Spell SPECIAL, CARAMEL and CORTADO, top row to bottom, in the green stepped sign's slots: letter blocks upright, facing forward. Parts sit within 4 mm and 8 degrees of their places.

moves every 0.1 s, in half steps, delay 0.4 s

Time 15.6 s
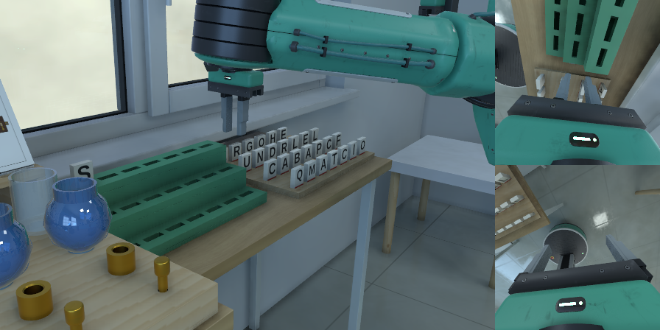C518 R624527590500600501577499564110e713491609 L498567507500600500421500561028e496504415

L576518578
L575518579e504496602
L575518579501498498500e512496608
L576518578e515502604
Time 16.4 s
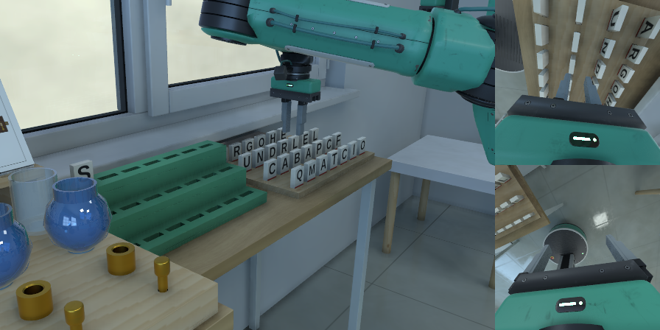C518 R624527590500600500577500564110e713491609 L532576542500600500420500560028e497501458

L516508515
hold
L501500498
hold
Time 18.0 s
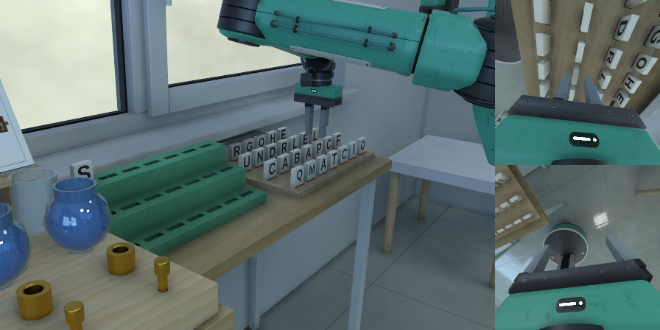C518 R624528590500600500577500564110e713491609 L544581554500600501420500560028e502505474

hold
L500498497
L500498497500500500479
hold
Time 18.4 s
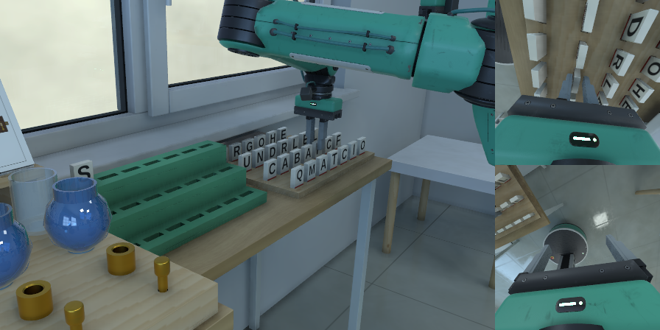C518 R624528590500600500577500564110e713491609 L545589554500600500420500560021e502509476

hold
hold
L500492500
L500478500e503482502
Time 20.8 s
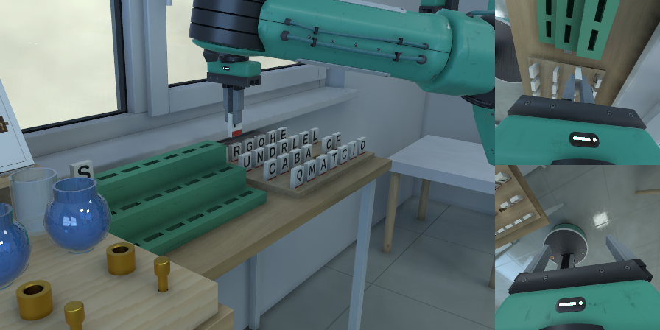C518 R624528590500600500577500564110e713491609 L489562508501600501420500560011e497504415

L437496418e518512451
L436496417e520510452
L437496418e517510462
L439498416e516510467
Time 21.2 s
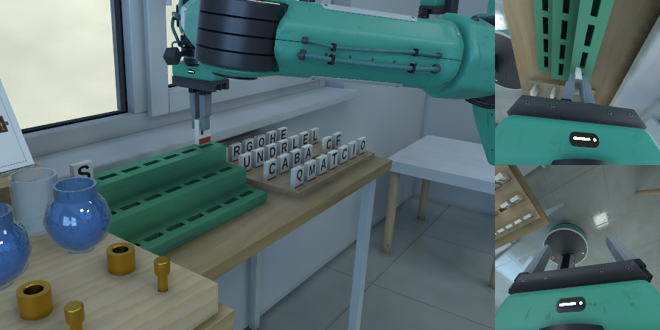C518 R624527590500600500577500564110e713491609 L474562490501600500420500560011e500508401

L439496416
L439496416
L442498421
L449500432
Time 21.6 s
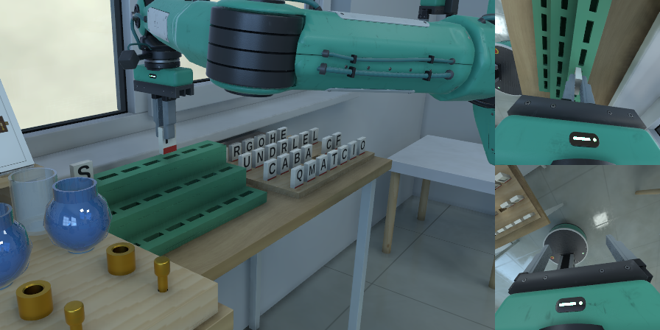C518 R624528590500600500577499564110e713491609 L459562472501600500420500560011e504511391

L461502446
L476504466
L490502484
L498500493
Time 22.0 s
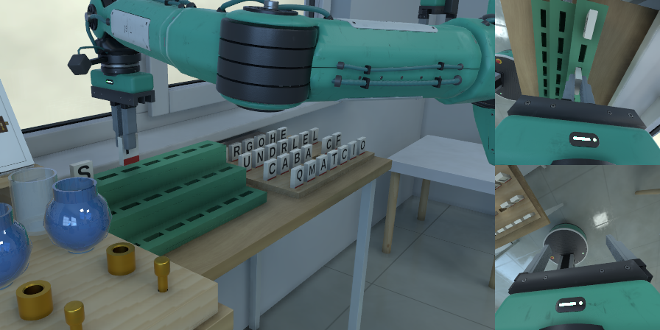C518 R624527590500600501577499564110e713491609 L445562455501600500420500560011e507513386

hold
hold
hold
hold
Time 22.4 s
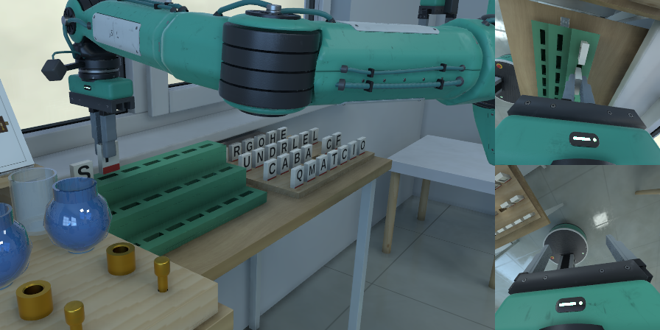C518 R624527590500600500577499564110e713491609 L441563450500600500420500560011e507514385

L504496501
L505496504
hold
L504496501
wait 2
L498502499500502500500
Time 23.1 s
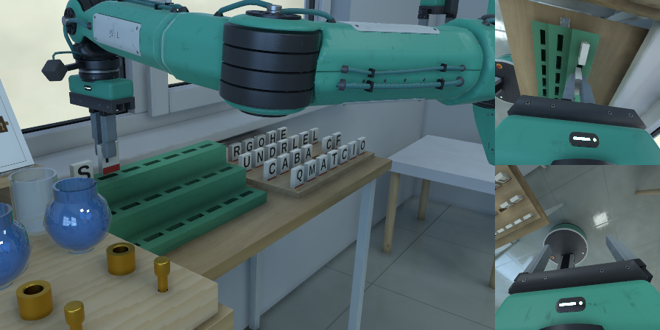C518 R624527590500600500577499564110e713491609 L442563450500600500420500560011e507514385

L495506496
L497510498
L501512498
L503514500
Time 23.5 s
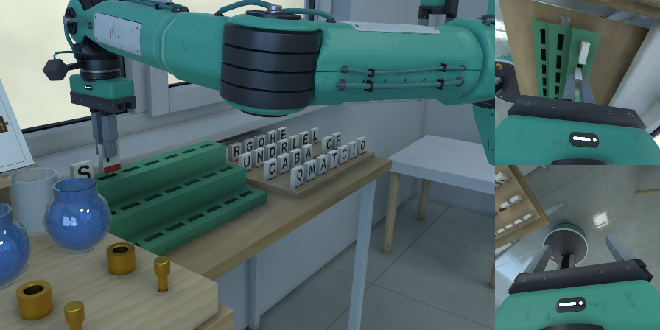C518 R624527590500600501577499564110e713491609 L442563450500600500420500561011e507514385

L503516500
L503512500
L503506500
L503502500
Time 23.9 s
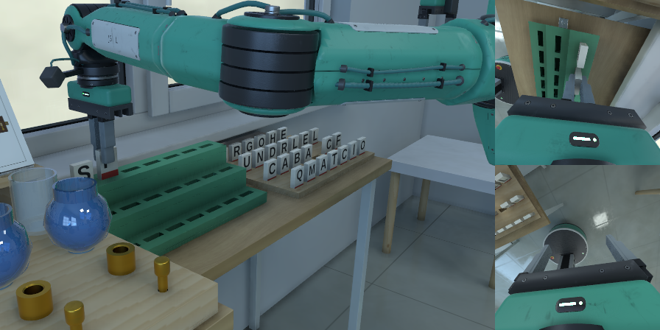C518 R624527590500600500577499564110e713491609 L441567450500600500421500561011e507514385

hold
hold
L503500500500500500510
hold
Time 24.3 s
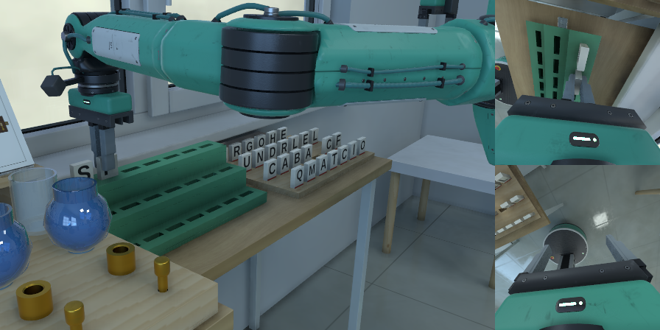C518 R624527590500600501577499564110e713491609 L441569450500600500421500561011e507514385

hold
hold
L503492500
L503480500
L503466500
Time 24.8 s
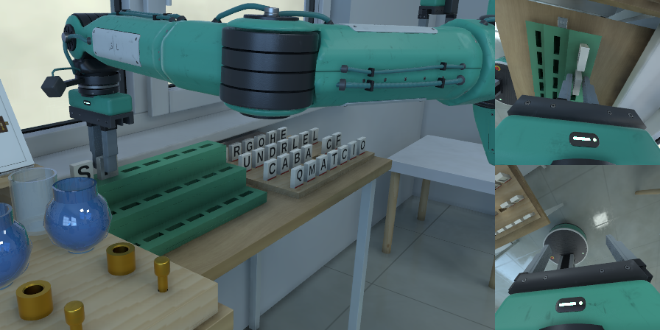C518 R624528590500600500577499564110e713491609 L441569450500600500421500561021e507515385

L506442505
L512422514
L524428534
L537450557500500500507e489476524
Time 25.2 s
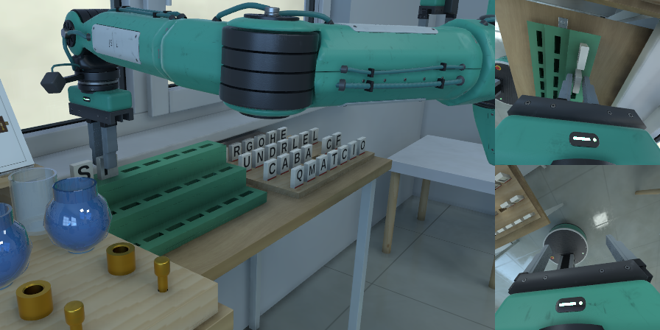C518 R624527590500600500577499564110e713491609 L441566450500600500421500561021e507514385

L545480576
L552502586
L555516589
L555518589
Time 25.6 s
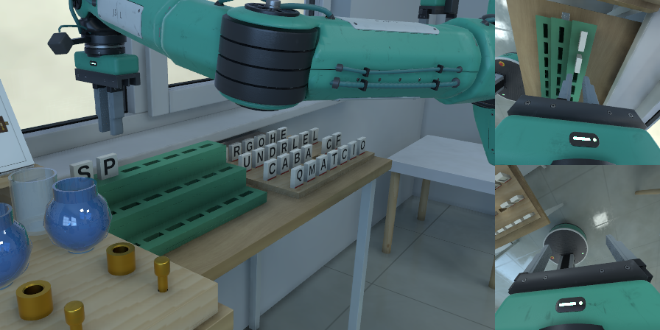C518 R624527590500600501577499564110e713491609 L446552457500600500421500561027e506511388

L556518590
L556516590e480484551
L555516589e480482558
L555516589e479484565
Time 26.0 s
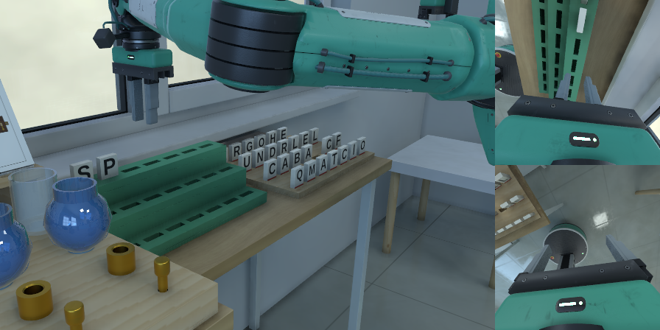C518 R624527590500600501577499564110e713491609 L457555477500600500421500561028e502508396

L555518589
L555518589
L555518589
L554518590e487490581
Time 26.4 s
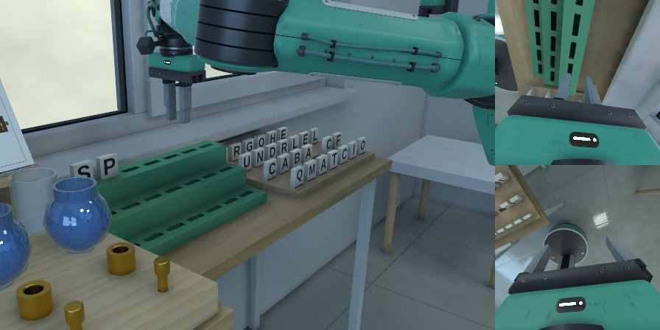C518 R624527590500600501577499564110e713491609 L469559497500600500421500561028e498505408

L554518590e490488587
L555516589e494492589
L555518589e498498587
L555518589e501502592
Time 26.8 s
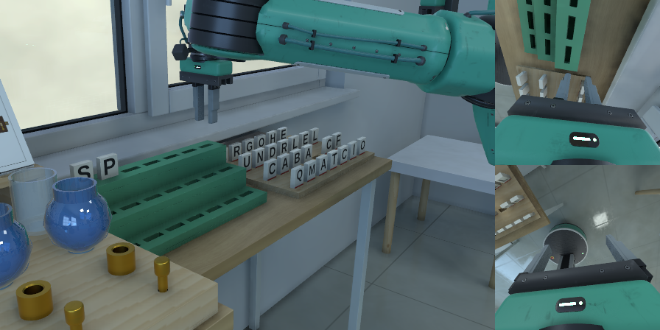C518 R624527590500600500577499564110e713491609 L481563516500600500420500561028e495503425

L555518589e505504593
L555516589e510506594
L553516588e516506596
L553518588e521504596
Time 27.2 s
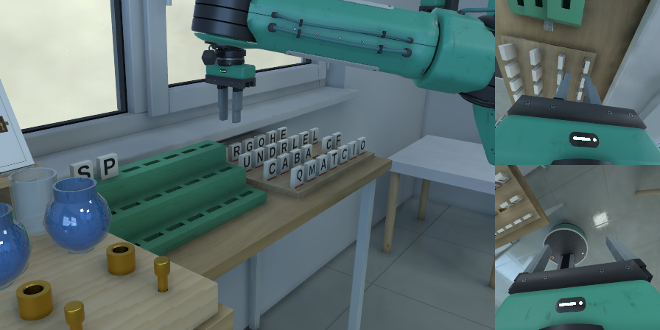C518 R624528590500600500577499564110e713491609 L494568536500600500420500561028e495502444

L553518588
L553518588
L555520589
L553518588e541518593
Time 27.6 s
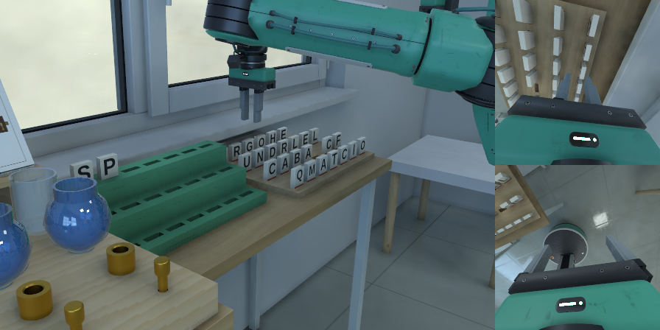C518 R624528590500600500577499564110e713491609 L506572556500600500421501561028e499503465

L548518578e543516585
L541516565e540516569
L529514543e530516549
L516510525e519512530
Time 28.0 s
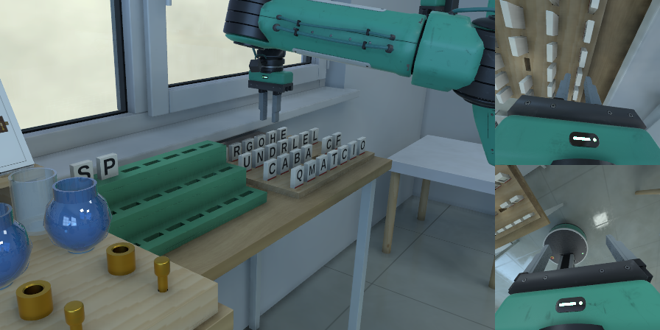C518 R624527590500600500577500564110e713491609 L518577576500600500421501561028e507506485

L505506509
hold
hold
hold
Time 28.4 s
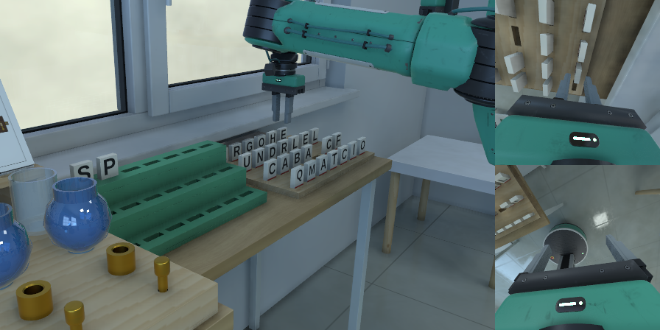C518 R624528591500600500577500564110e713491609 L525580587500600500420500561028e513509496

hold
hold
L497498495
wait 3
L500524497
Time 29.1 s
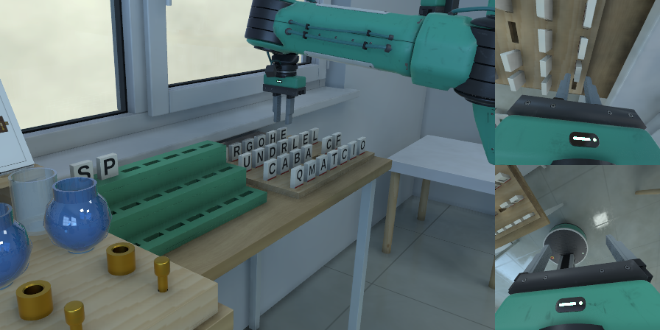C518 R624528590500600500577500564110e713491609 L525581587500600500421500561028e513509496

L500546497500498500493
L500542497
L501522498
L501508498
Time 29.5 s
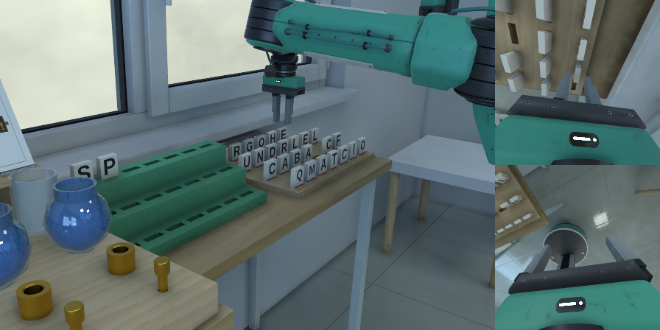C518 R624528590500600500577500564110e713491609 L524581587500600500421500561028e513510496

hold
hold
L500498497500502500479
hold
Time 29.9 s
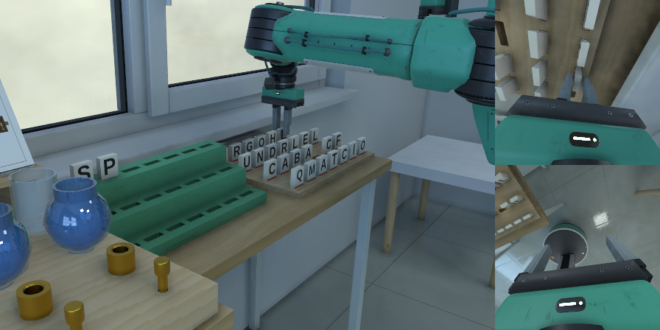C518 R624528591500600500577500564110e713491609 L524589587500600500420500560021e514514496

hold
hold
L501496498
L501484498
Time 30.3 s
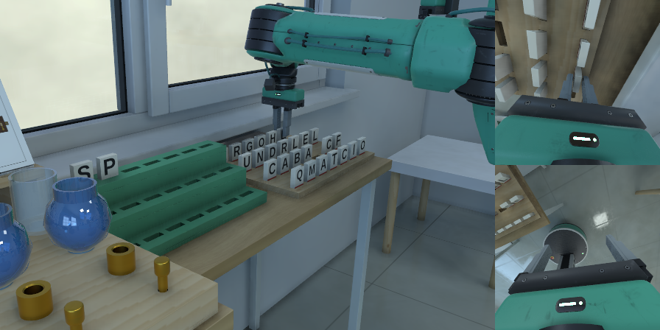C518 R624528590500600500577500564110e713491609 L524589587500600500421500561011e514514496

L500466497
L499438494e501466498
L497418490e499456492
L487412474e490454474
L474420452
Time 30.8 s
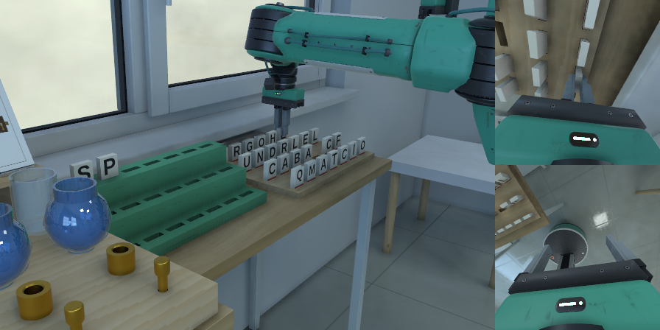C518 R624528591500600500577500564110e713491609 L524587587500600500421500561011e513512496

L462444429
L453470414
L446486407e461494413
L446492407e467492413
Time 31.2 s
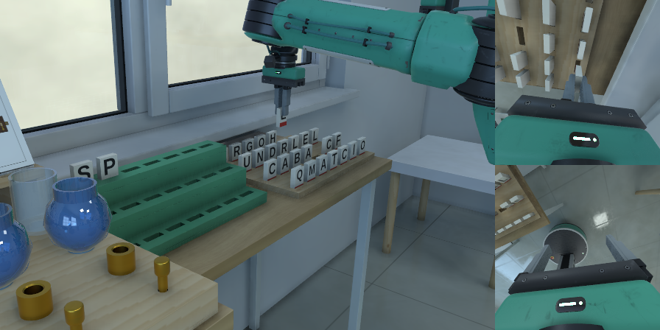C518 R624528591500600500577500564110e713491609 L522570583500600500421500561011e510502489

L447494405
L447496405
L447494405
L449494406e485502412
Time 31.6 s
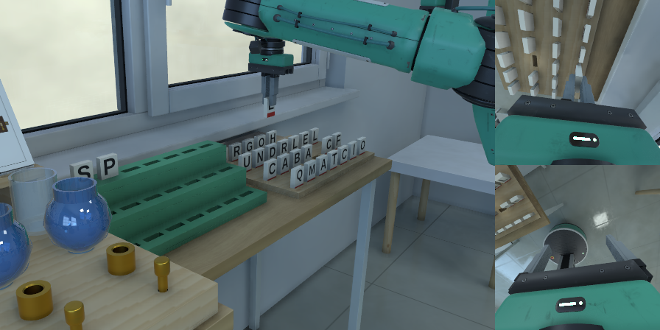C518 R624528590500600500577500564110e713491609 L511564565500600501420500561011e501499470

L449494406e491498414
L449494406
L451494408
L449494406
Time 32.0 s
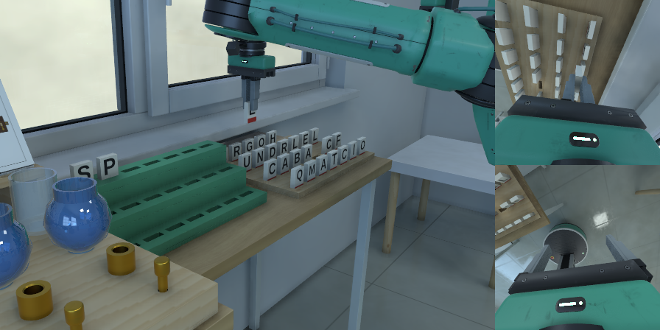C518 R624528590500600500577500564110e713491609 L499563544500600500421500561011e496500449

L449494406
L449494406e509510423
L449494406e514506424
L448494408
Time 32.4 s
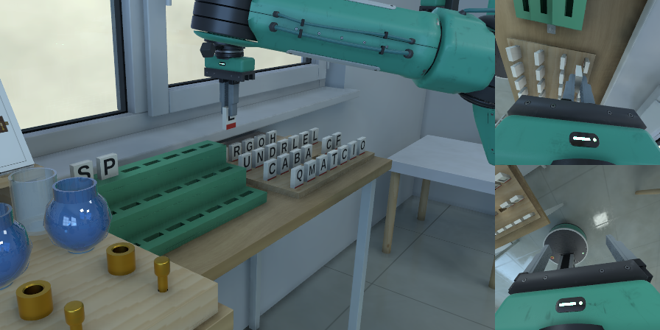C518 R624527590500600500577500564110e713491609 L487562524500600500421500561011e495502429

L449494409
L451492408
L451492408
L449494406
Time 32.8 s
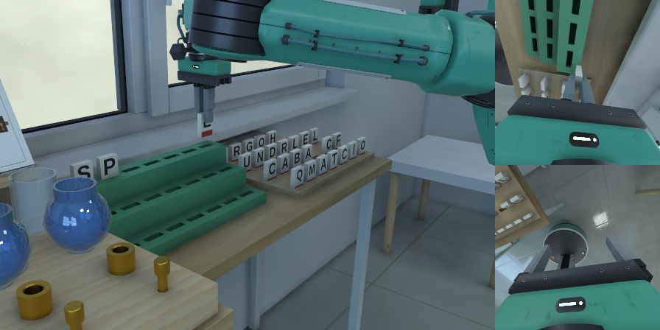C518 R624527590500600500577500564110e713491609 L475561504501600500421500561011e497505411

L449494406
L449494409
L455500419
L465506432
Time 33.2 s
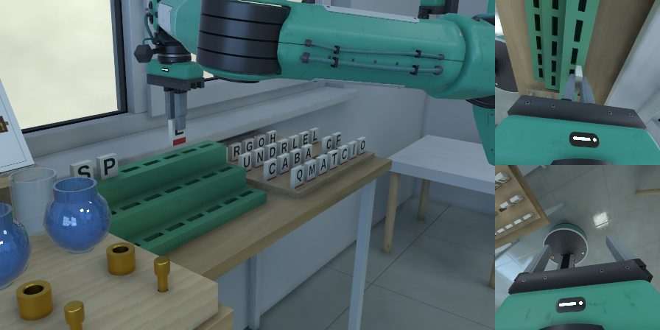C518 R624527590500600500577500564110e713491609 L463560483501600500421500561011e501509397

L476510453
L489512476
L497506490
hold
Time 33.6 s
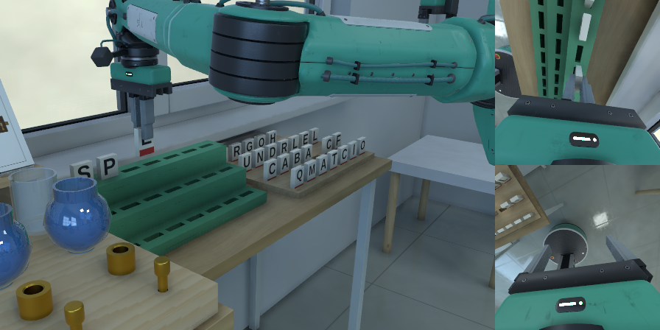C518 R624527590500600500577499564110e713491609 L452561465501600500421500561011e505513389

hold
hold
hold
L504498501
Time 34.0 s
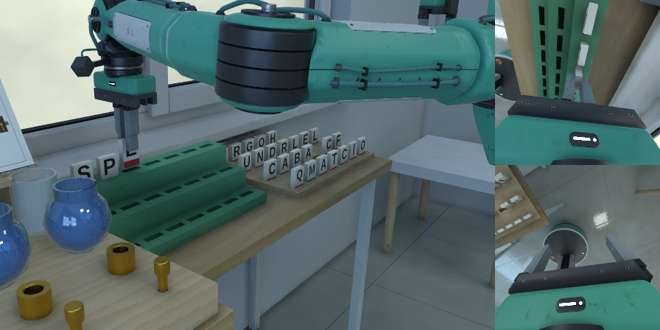C518 R624527590500600500577499564110e713491609 L449563460500600500421500561011e506514387

L505498504
hold
L504496501
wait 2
L502500501
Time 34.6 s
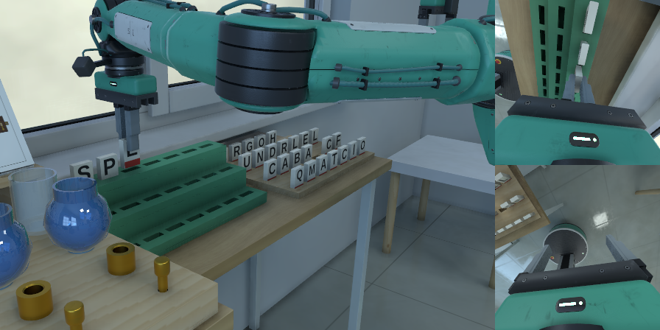C518 R624527590500600500577499564110e713491609 L449563460500600500421500561011e506514387

L500504503e498494506
L500508503e498492506
L502510501
L503514500
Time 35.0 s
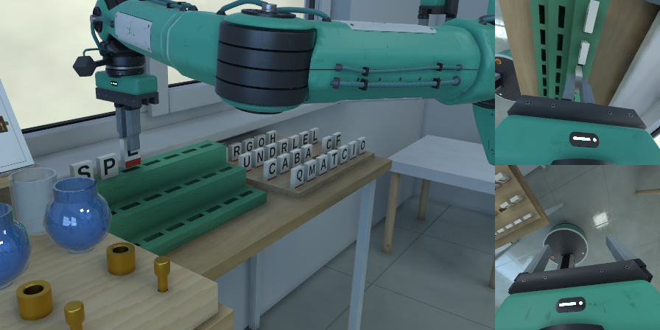C518 R624527590500600501577499564110e713491609 L449563460500600500420500561011e506514387

L503516500
L501512498
L501508498
hold
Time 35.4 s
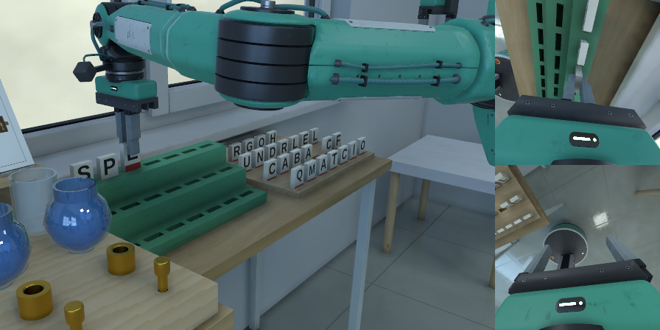C518 R624527590500600500577499564110e713491609 L449566461501600500421500561011e506513388

hold
hold
hold
L503498500500498500510
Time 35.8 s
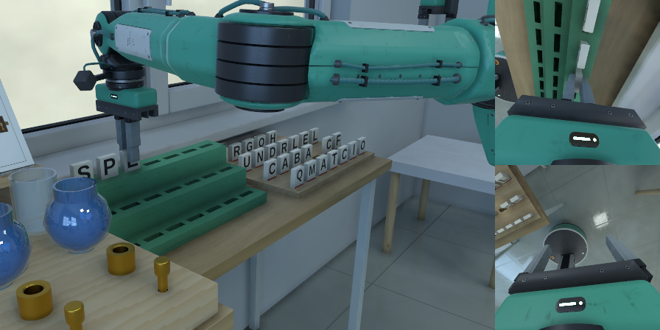C518 R624527590500600501577499564110e713491609 L449568461500600500421500561011e506513388

hold
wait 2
L503490500
L503476500
L506454502
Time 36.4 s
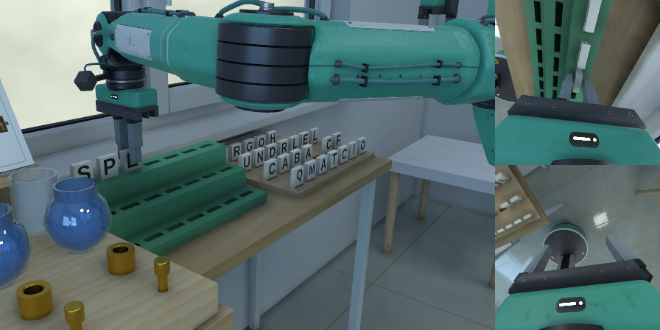C518 R624527590500600500577499564110e713491609 L449568461500600500420500560021e506513388

L509428507
L521422519
L537440537
L554466555500500500507
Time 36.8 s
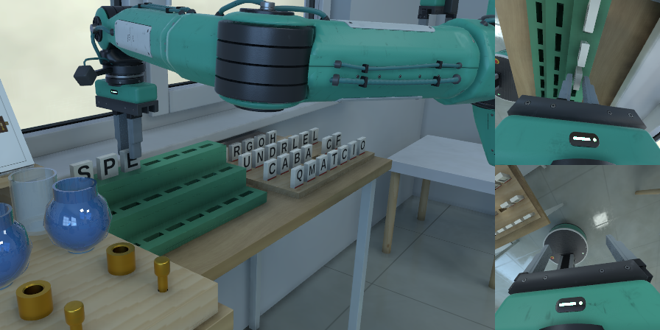C518 R624527590500600500577499564110e713491609 L449564461500600500420500560021e506513388

L566494568
L574512574e489486524
L574518574e487482530
L574518574
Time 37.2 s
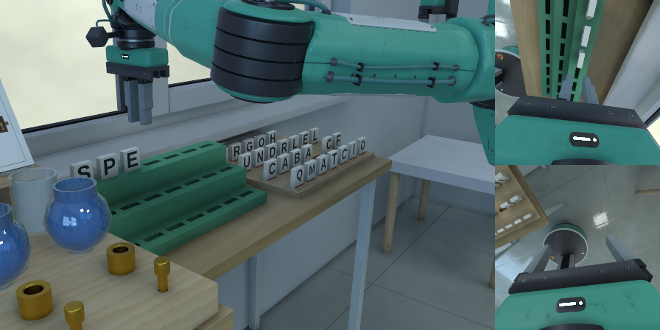C518 R624527590500600501577499564110e713491609 L457551468500600500420500560024e505510390

L574522574
L573522575
L573520575
L574518574e481486564
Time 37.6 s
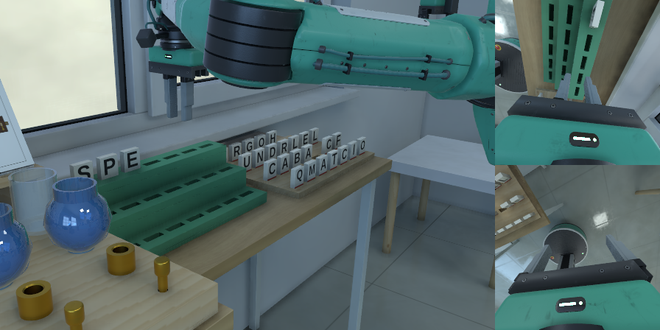C518 R624527590500600500577499564110e713491609 L473555485500600500420500560028e502507397

L573518572e482482568
L573518572e484482572
L574520574
L572520574
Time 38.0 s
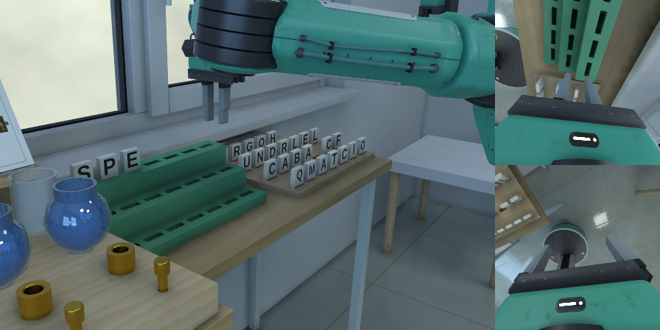C518 R624527590500600500577499564110e713491609 L489560501500600500420500560028e498505409

L572520574
L573520572e495492590
L573520572e500490594
L572518574502500501500e503498594
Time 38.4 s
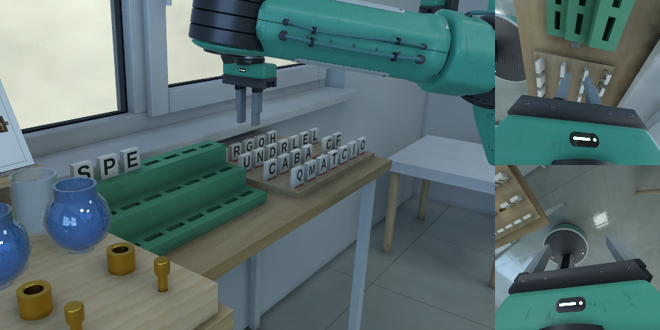C518 R624527590500600500577499564110e713491609 L505565517500600500420500560028e495502426

L572520574e507502595
L573522572e513502597
L573520572e519504599
L573520572e525508601
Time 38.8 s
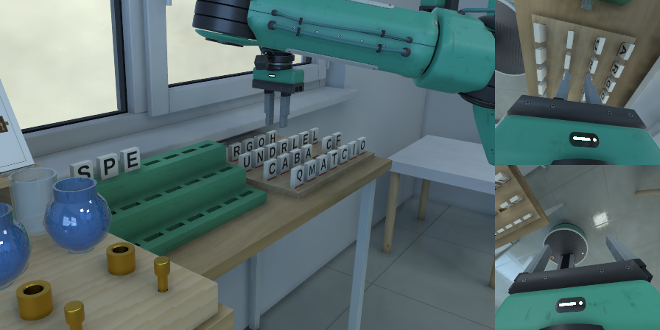C518 R624527590500600500577500564110e713491609 L521569534500600500420500560028e495501446

L573520572e529512596
L568518569e532512589
L560518560e530512575
L545516543e527510559
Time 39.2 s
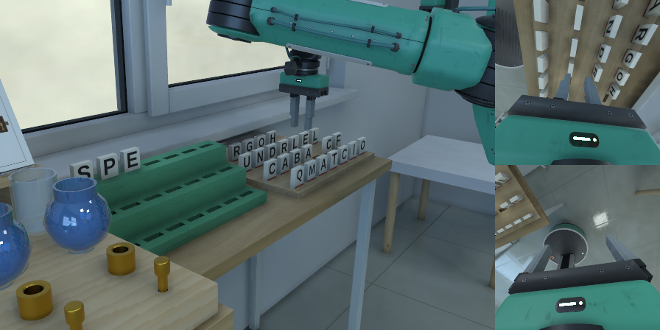C518 R624527590500600500577500564110e713491609 L538575550500600500420500560028e500501468

L529514528e519512540
L513510513
hold
L501498498
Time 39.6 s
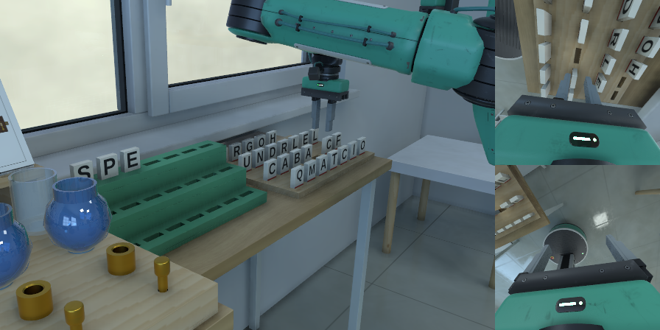C518 R624527591500600500577500564110e713491609 L551579563500600500420500560028e507503484

hold
hold
hold
L498498496
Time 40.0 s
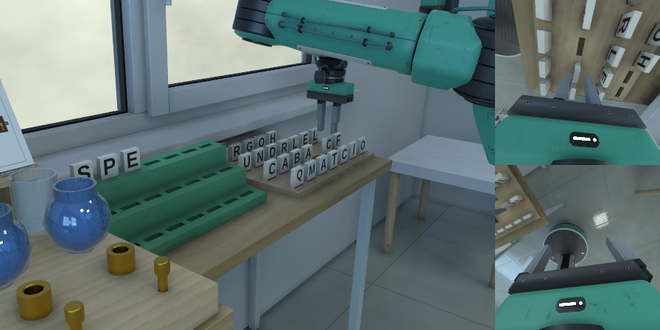C518 R624528590500600500577500564110e713491609 L553580565500600500420500560028e508504487

L497498495
L497500495
hold
hold
hold
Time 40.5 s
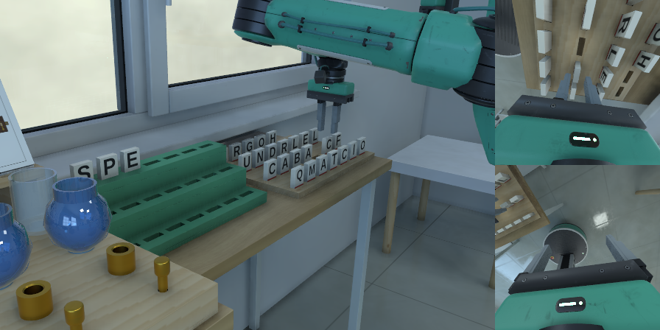C518 R624528590500600500577500564110e713491609 L553580565500600500420500560028e508504486

L501522498
L502546497500502500493
L502542497
L501524498
L501510498
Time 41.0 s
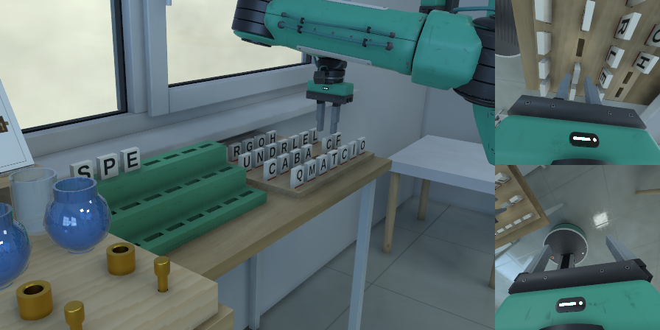C518 R624528590500600500577500564110e713491609 L552581565500600500420499560028e508506486

hold
hold
L500498497500500500479
hold
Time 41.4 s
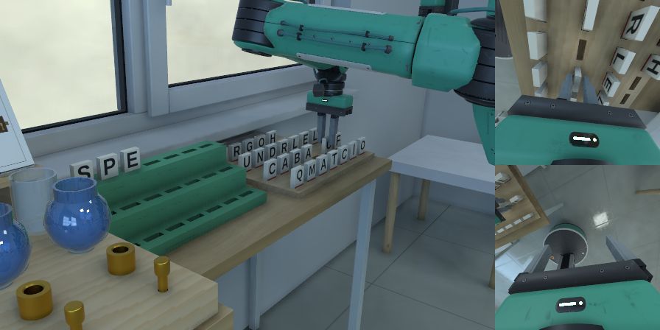C518 R624528591500600500577500564110e713491609 L553589565500600500421500561021e508510487

hold
hold
L500496497
L500482497
